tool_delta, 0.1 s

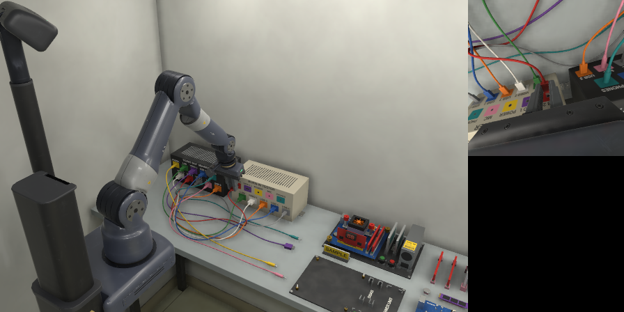R -13 930 1454, 14 97 21, -84 0 54, 15. Base. Camera 1825, 0 48 88, 100 1 0

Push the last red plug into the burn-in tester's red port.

R500500502500500500485 B500500500
